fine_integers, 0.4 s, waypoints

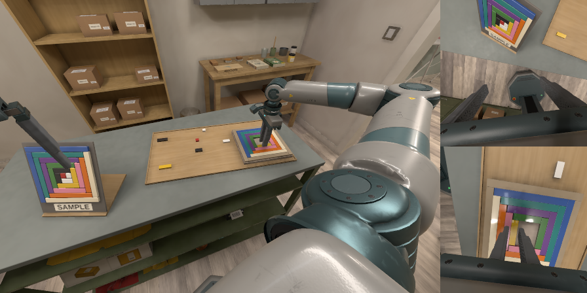R 427 -581 917, 0 0 -100, 88 -47 0, 23. L 494 123 1183, 0 0 -100, 0 -100 0, 128. Base. Head -40 44. Camera 118 -55 1440, 55 -46 -69, -64 -77 0
42745,-58132,91675,-26966,-16113,-13,2338,49381,12285,118347,-31400,-16,33,12800,0,0,0,-6919,7648

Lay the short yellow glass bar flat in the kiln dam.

49247,-44352,93030,-26976,-16128,4,2338,49414,12338,118330,-31415,-24,22,12800,-2,2,0,-6919,7648
